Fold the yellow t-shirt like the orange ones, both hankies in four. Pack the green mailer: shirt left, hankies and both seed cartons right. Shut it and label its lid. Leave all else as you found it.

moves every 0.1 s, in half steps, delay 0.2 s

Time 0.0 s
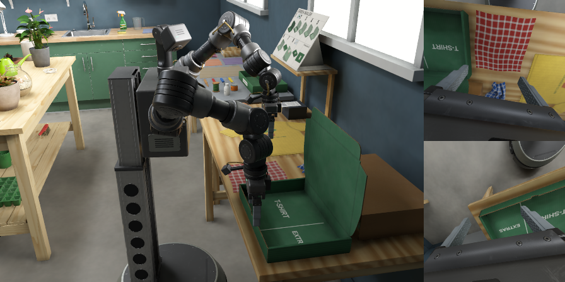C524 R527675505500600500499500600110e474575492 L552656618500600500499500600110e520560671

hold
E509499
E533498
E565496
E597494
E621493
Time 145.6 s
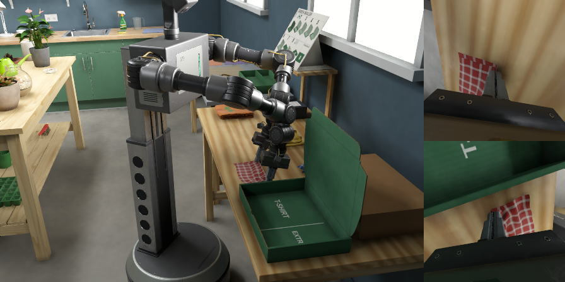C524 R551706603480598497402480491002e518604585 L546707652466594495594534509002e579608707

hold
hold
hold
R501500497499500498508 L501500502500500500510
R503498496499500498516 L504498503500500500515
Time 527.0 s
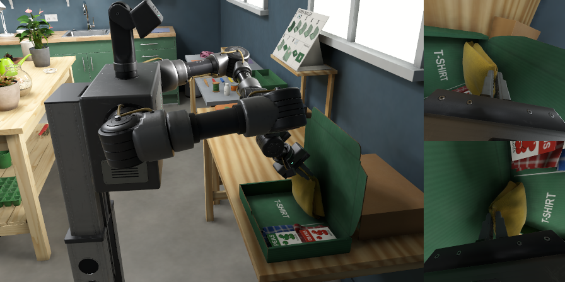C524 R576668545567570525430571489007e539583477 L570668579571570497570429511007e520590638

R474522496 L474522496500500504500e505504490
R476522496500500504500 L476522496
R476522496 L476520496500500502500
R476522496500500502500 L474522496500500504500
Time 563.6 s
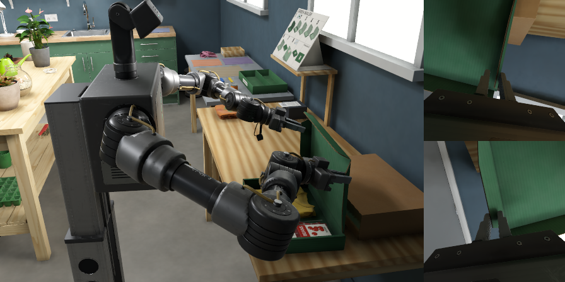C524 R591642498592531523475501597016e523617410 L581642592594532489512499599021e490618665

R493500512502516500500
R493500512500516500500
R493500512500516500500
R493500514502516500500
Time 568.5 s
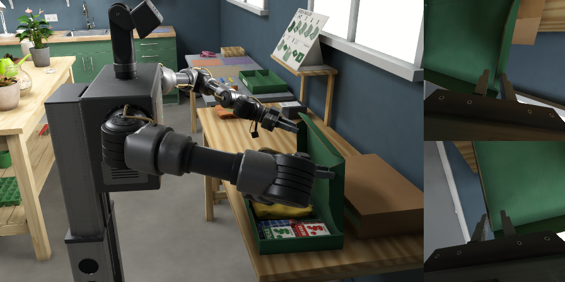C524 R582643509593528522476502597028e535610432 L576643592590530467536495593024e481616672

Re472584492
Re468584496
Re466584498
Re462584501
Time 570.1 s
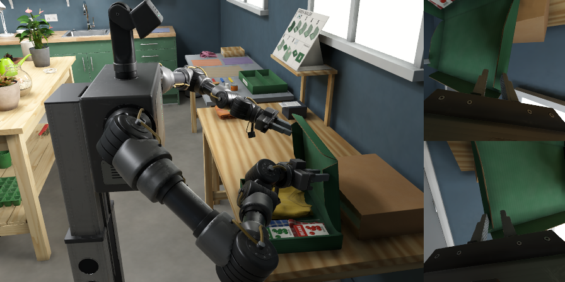C524 R576645508586524546451511586028e511637406 L569645592584527453552486584028e473615676

R474516498490474493500 L476512498511518493500
R474516496488476493500 L476514498509518493500
R474514496487476491500 L474514498511516491500
R476514496487478489500 L474516498511514491500
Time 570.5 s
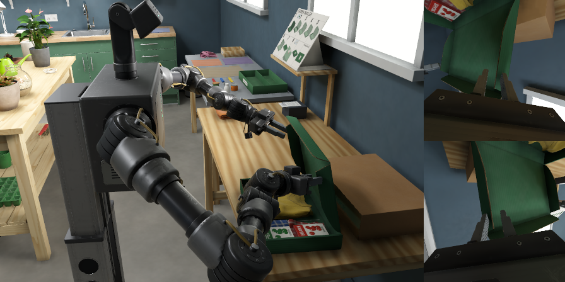C524 R570648507577524559437520575027e507632399 L564648592579527445561477576028e468614678

R476516496487480489500 L474516498511514491500
R476518496487480489500 L476518498511514491500
R478516495487480489500 L478516501511512489500
R478516495489482489500 L478518501511510489500
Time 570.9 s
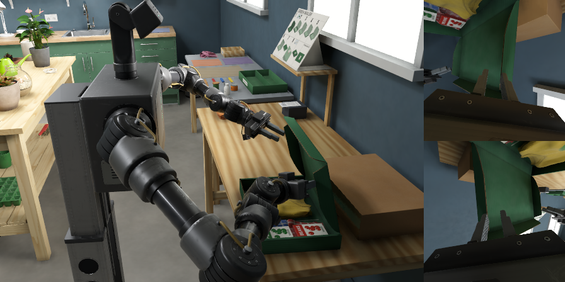C524 R565651506569524568428532562027e504630394 L559651592575526439566467567027e465614679

R478518497489484487500 L478518501513510489500
R478518497489488487500 L478518503513508489500
R480518495489492487500 L478518503511508491500
R480518495491494487500 L480520501511508491500
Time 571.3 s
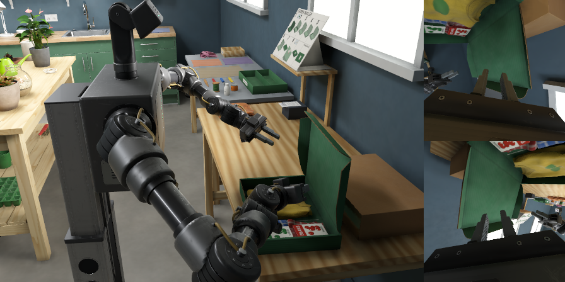C524 R560655505563525574425544549027e501629392 L554654592572525436568456559027e462615679

R480520497491494487500 L480520499511506489500
R484518497491494489500 L482518499511506491500
R486514497493494491500 L486514501509504493500
R490510497494496494500 L490510501506504494500
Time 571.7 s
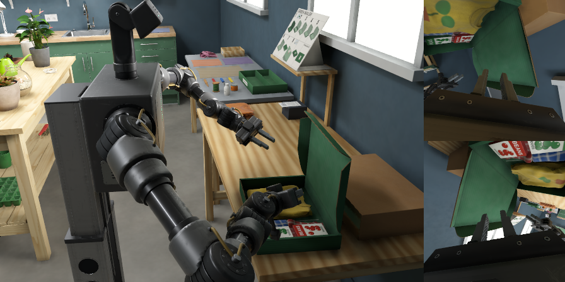C524 R556658504561525575427553542027e498631391 L550659592571525434567447552027e460616680

R494508500 L492506499504502496500e502496500
hold
R498502500
hold
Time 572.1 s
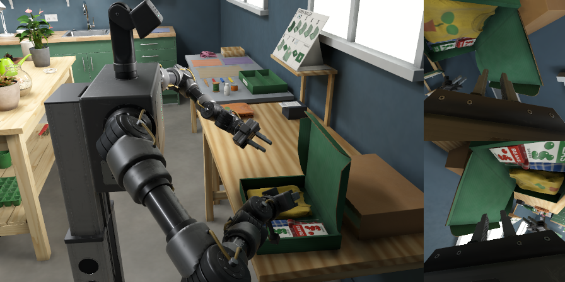C524 R554660504560525576428557539027e497632390 L548660592571525434566442548027e460615680

L500500500
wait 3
L500502500
hold
hold
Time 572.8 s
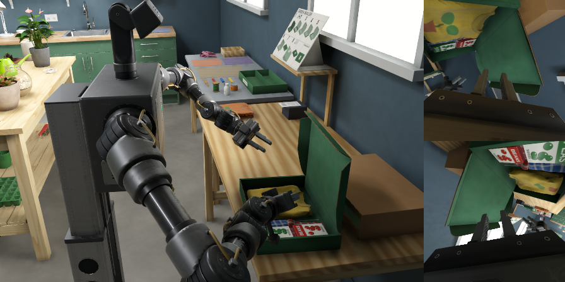C524 R554661504560525576428557539027e497632390 L548660592571525434566442548027e460615680

R502498500 L502498502500502500500
R506496496500496502500e506484496 L506496504498504502500
R511492493502494504500e509472493 L509492509496506506500
R517486489505490508500 L515488515495510510500
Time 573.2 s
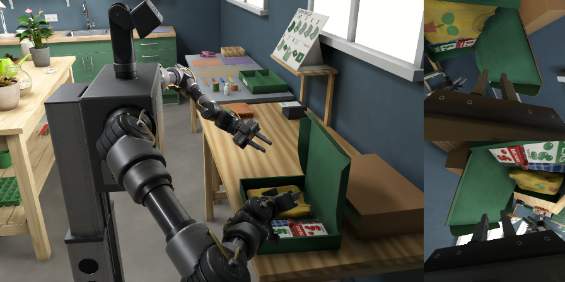C524 R555660504560525576427557538027e497631390 L549660593570525433567443548027e460615680

R523480486507486513500 L523482520493512512500
R531476480507484518500 L530476524491516515500
R538472478509480521500 L536472524489520519500
R542472479509478523500 L540472525487522521500
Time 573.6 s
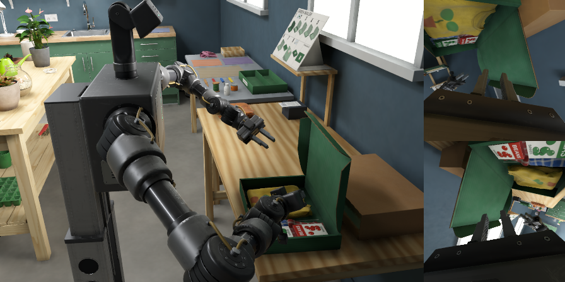C524 R559657501550527582419549534027e499623388 L553657596561527426575451544027e462612680

R545472481509478523500 L543472523487524521500
R545472485509478523500 L543474521489522521500
R547472487511478523500 L545474519489522521500
R547474489511478523500 L545474517489522519500
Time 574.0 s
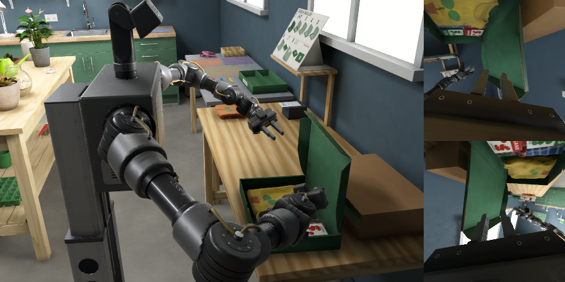C524 R568651497533527590408533523027e504616388 L561651601544528415588467535027e470610678

R549476491509480521500 L547474515489520517500
R551476493509480519500 L549476513489520517500
R550478495509480519500 L551478509489520519500
R550480499507482518500 L552480507489518519500
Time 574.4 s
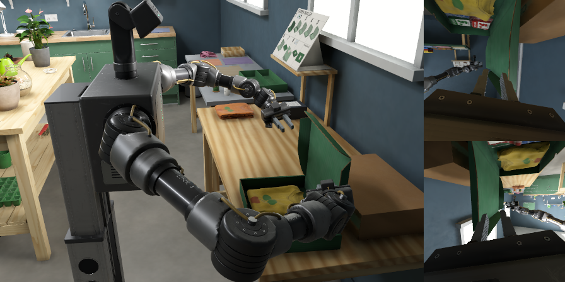C524 R578646495515524596402517510027e512613395 L571646605527525407596482523027e485609672

R552480501507482518500 L552480503489518517500
R546482503507484516500 L546484503491516515500
R538486505507486513500 L538486501493514512500
R528490504505490510500 L528492500495510508500
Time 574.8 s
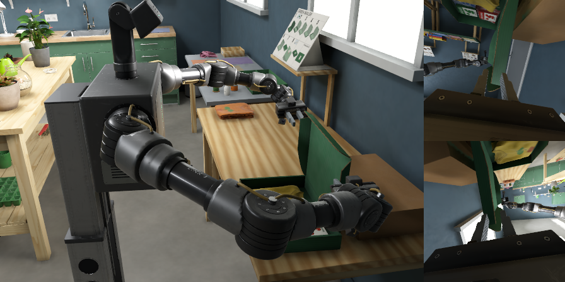C524 R589642495499520598400504498027e523611408 L582642606512520403599496511027e503605658

R518492503502494506500 L520494499498506506500
R508496501 L510496499
R502498500
R500500500500500500500 L498500500500500500500
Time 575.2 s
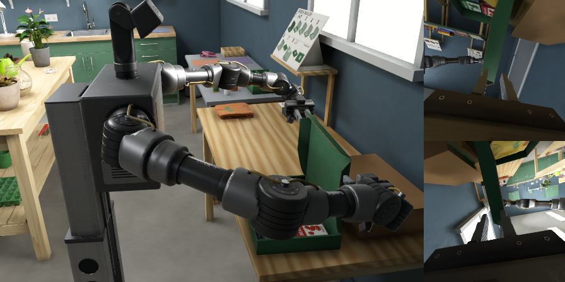C524 R593640495493518598400499493027e528609415 L586640606506518402600501506027e512605649

R500498500
hold
R500500502
R500500504 L500500496
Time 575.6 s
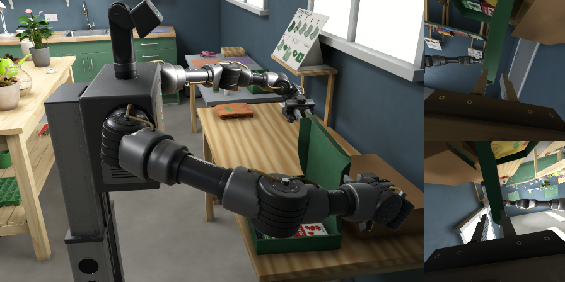C524 R593640495493518598400499493027e529609416 L586640606506518402600501506027e512605649

R499500510 L501500492
R501500514 L501500488
R501500516 L501500486
R501500516 L501500484
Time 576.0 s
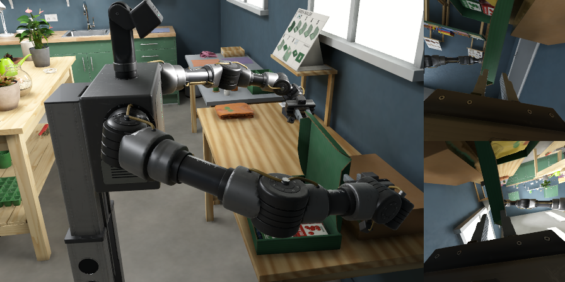C524 R593640497493518598400499493027e529609416 L586640605506518402600501506027e512605649

R501500516500498500500 L499498484
R499500516 L499498484
R499498516 L501500484
R497500518 L501500484
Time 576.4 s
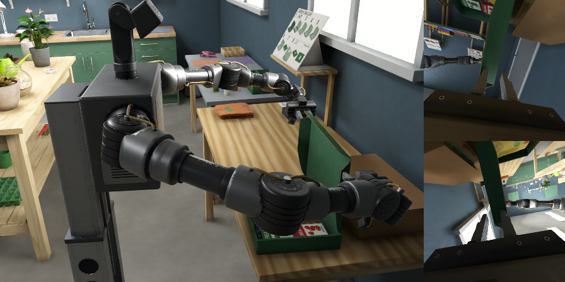C524 R594640500492518598400499492027e530609419 L586640602506518402600501506027e512605649

R499500518 L501500482
R499500518 L501500482
R499500520 L501500482
R499500520 L501502482
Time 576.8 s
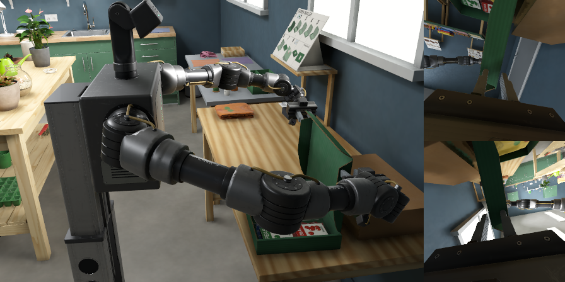C524 R593640503492518598400499492027e531610420 L587640598506518402600501506027e512605649

R499500518 L501502482
R497500518 L499502478
R494500524 L498502472
R492500530 L496502466
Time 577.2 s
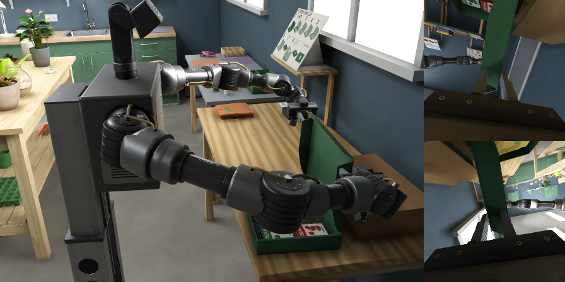C524 R593640505492518598400499492027e531610421 L587640597507518402600501507027e512605649

R489500537 L497502460
R489500543 L497502454
R489500547 L497502450
R487500551 L498502446
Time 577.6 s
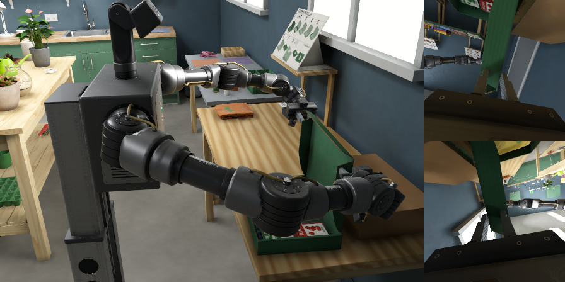C524 R593640505495518598400499495027e530611419 L587640597509518402600501509027e510606651

R486500553 L498502444
R500500500500500500500 L500500500500500500500
hold
hold
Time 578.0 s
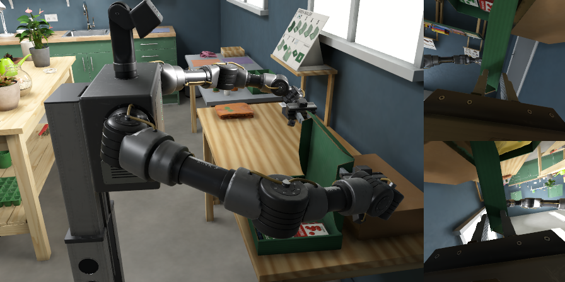C524 R594640505496518598400499496027e530611419 L587640597510517402599501510027e509607652

hold
hold
R500500498500496504500 L500500500500504502500
R500500494500494506505 L500500504500508506505
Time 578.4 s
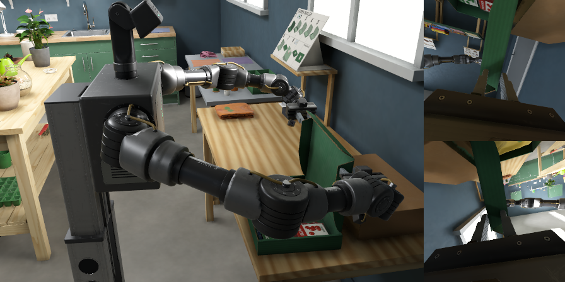C524 R594640505496518598400499496027e530611419 L587640597510518402599501510027e509606652

R504500494 L504500504
R506500498500498502507 L506498502500502502509
R504500500 L504500500
R504498502 L504498498
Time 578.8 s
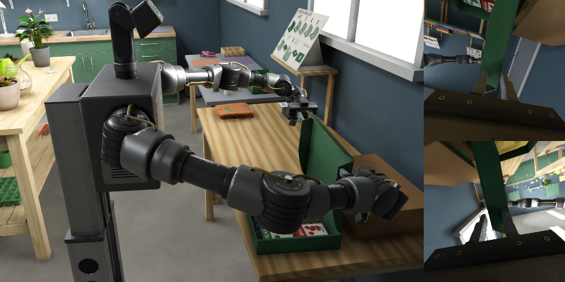C524 R594640504492517598400496493037e531610421 L587640598506517402600504507036e512605648

hold
hold
R500500504 L500500494
R499500508 L501500492
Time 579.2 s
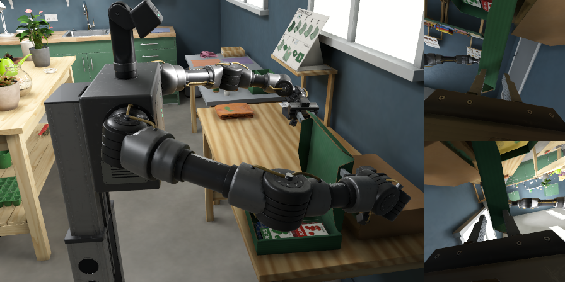C524 R595640505492518598400496492037e532610422 L588640598506517402600504507036e513605647

R499500510 L501500490
R499500510 L501500488
R499500512 L501500486
R499500514 L501500486
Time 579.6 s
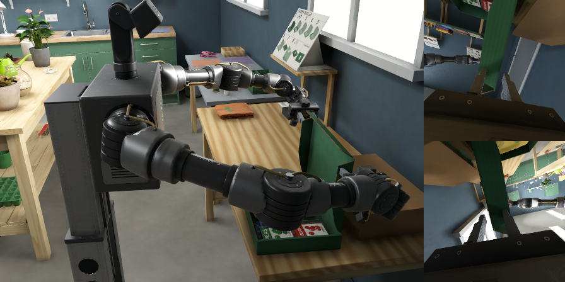C524 R595640506492518598400496492037e532610423 L588640597506517402600504507036e513606647

R499500514 L499500486
R499500514 L499498486
L501498488
hold
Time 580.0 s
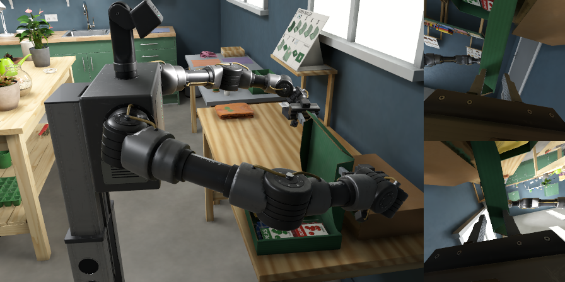C524 R595640508492518598400496492037e532610423 L588640595506517402600504507036e513606647

hold
hold
R497500508500500500497 L499500492500500500497
R497500510500500502497 L499500488
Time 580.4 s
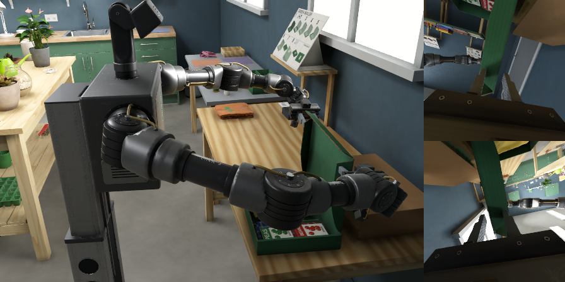C524 R595640508492518598400496492037e532610424 L588640594506518402600504507036e513606647

R497498512500500502497 L501498486500500502496
R499498512500500500497 L501498486
R499498514 L503500484500500500497
R499500514500500500496 L503500484
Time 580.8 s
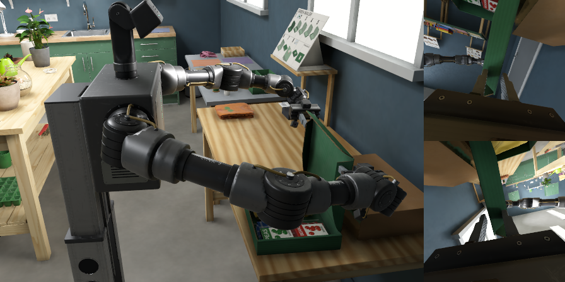C524 R595640509491518598400495492031e533610424 L588640593506518402600505507029e513606647

R499500516 L503500484
R501500518 L503500484
R501500518 L501500484
R499500516500502500497 L501500484
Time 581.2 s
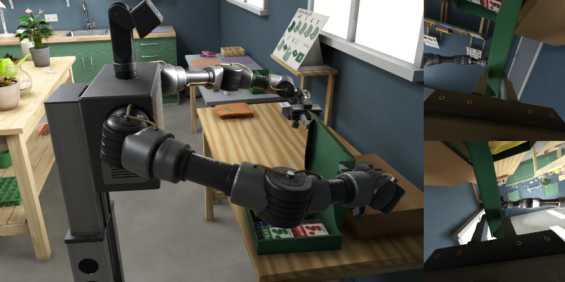C524 R595640512491518598400495492027e533610426 L589640590506518402600504507027e514606646

R499500516 L501500484
R499500516 L501500482
R499500516 L501500482
R499500516 L501500484
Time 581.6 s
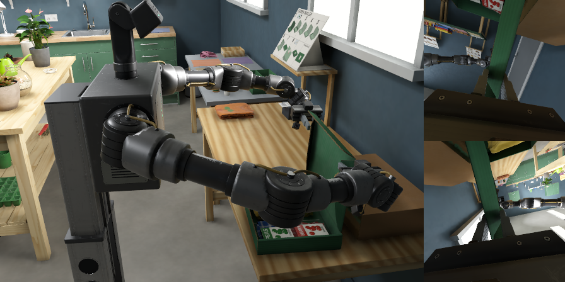C524 R595640515492518598400495493025e533611427 L589640588506518402600504507027e514607646

R497502516 L501500486
R497502514500500500503 L501500488
hold
R500500504
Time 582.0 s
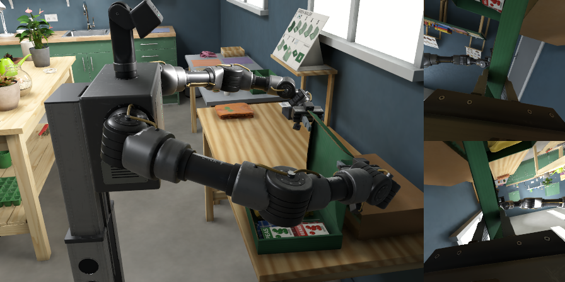C524 R594640517492518598400496493025e534611428 L589640585506518402600504507027e514607645

hold
R500500500500500500497
L498500498
R500500500500500500508
hold
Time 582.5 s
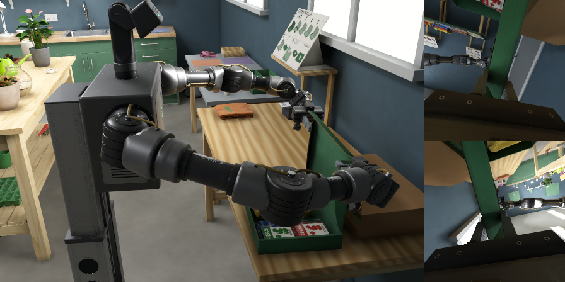C524 R594640518492518598400495492028e534611428 L589640585506518402600504507027e514607645

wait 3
L502500498500500500497
L504500498500500500497
L506500500500500500497
R500500500500500500490 L508500501500500500497
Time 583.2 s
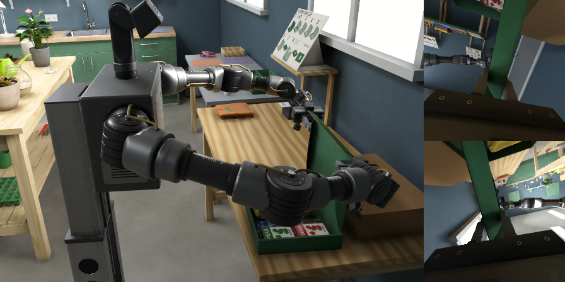C524 R594640518492518598400495492027e534611428 L589640585506518402600504507026e514607645

L508500503500500500497
L508502503500500500497
R498500498500498500508 L508500503500500500497
L506500502500500500497
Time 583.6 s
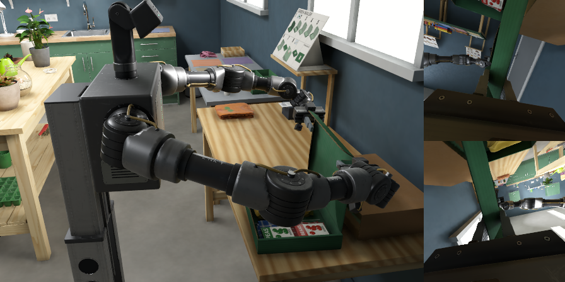C524 R594640518493518598400495493018e534612428 L591640584506517402600505506022e516607643

L504500502500498500497
L502500502500498500497
L500500502500500500497
L500500502500500498497
